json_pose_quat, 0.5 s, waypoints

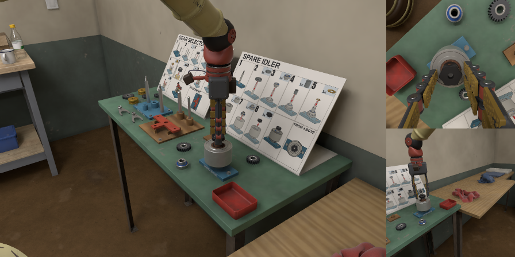R 734 -35 124, -1 0 -100, 85 52 -1, 47. Camera 67 -419 548, 72 51 -47, 56 -83 -3
{"arm": {"position": [0.734, -0.035, 0.124], "rotation": [0.001, -0.490, -0.872, 0.003], "gripper": 0.047}}

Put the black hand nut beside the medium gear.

{"arm": {"position": [0.733, -0.035, 0.125], "rotation": [0.000, -0.880, -0.475, 0.003]}}
